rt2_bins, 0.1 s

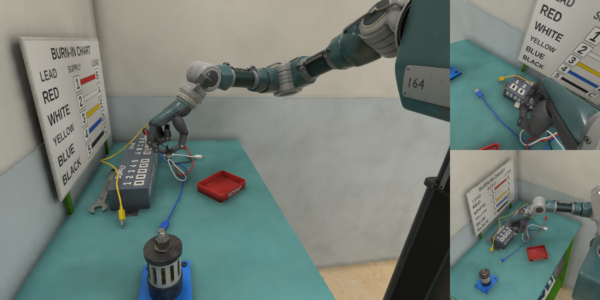R 549 -239 930, -2 28 -96, 99 10 1, 4, tips 18 32 108, 19 57 111, 6 45 62, -10 43 56, -22 42 51. Base. Camera 516 367 1194, -17 -91 -39, -98 17 4

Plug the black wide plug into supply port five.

0 132 122 129 115 127 125 255 128 128 128 128 127 127 128 128 128 128 128 128 128 128 128 128 128 128
